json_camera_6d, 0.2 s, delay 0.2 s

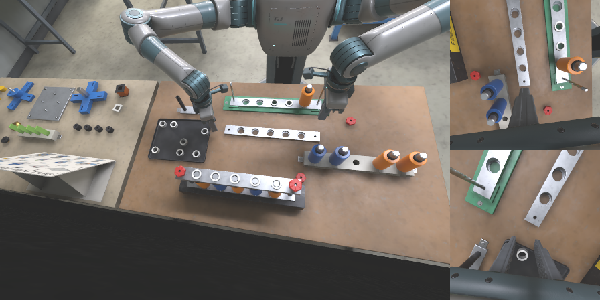R -50 -113 916, 16 38 91, 17 90 -40, 43. L 338 -119 734, 16 38 91, 16 -92 35, 0. Base. Camera 844, -16 -38 -91
{"right": {"position": [-0.050, -0.113, 0.916], "rotation": [0.971, -0.224, -0.080, 0.174, 0.899, -0.402], "gripper": 0.043}, "left": {"position": [0.338, -0.119, 0.734], "rotation": [-0.974, -0.085, 0.209, 0.157, -0.922, 0.354], "gripper": 0.000}, "base": [0.000, 0.000, 0.000]}

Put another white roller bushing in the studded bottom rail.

{"right": {"position": [-0.158, -0.067, 0.923], "rotation": [0.940, -0.340, -0.021, 0.302, 0.858, -0.415], "gripper": 0.043}, "left": {"position": [0.384, -0.038, 0.690], "rotation": [-0.974, -0.085, 0.210, 0.158, -0.919, 0.360], "gripper": 0.068}, "base": [0.000, 0.000, 0.000]}
